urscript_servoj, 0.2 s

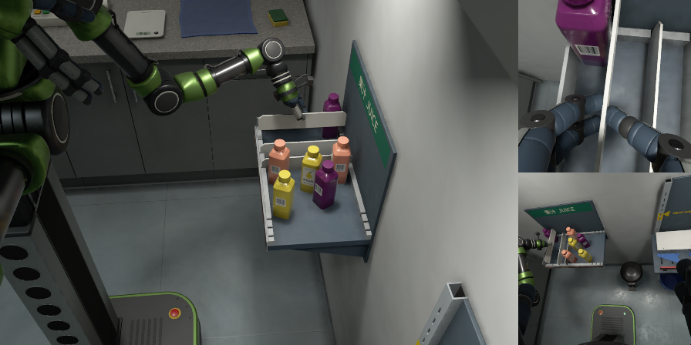R joints 89 90 139 -26 74 -24, 218 -249 1704, 63 20 -75, 11 -98 -17, 126, tips 0 -75 146, 12 74 147, -12 74 147. L joints 23 19 81 42 -92 62, 641 367 1038, 44 9 -89, 3 -100 -9, 0, tips 0 7 144, 12 -7 146, -12 -7 146. Torso joints 823. Base. Camera 400 -858 2090, 6 68 -73, 100 -9 0
servoj([1.5557, 1.5777, 2.4180, -0.4568, 1.2846, -0.4258]) # right
rq_move(0) # right
set_thumb([0.000, -0.075, 0.146]) # right
set_index([0.012, 0.074, 0.147]) # right
set_middle([-0.012, 0.074, 0.147]) # right
servoj([0.4055, 0.3277, 1.4181, 0.7275, -1.6024, 1.0835]) # left
rq_move(255) # left
set_thumb([0.000, 0.007, 0.144]) # left
set_index([0.012, -0.007, 0.146]) # left
set_middle([-0.012, -0.007, 0.146]) # left
set_torso([0.823])
set_base([0.000, 0.000, 0.0000])

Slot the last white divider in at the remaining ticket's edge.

servoj([0.4032, 0.3264, 1.3309, 0.7273, -1.5331, 1.0255]) # left
set_thumb([0.000, -0.020, 0.127]) # left
set_index([0.012, 0.019, 0.131]) # left
set_middle([-0.012, 0.016, 0.133]) # left
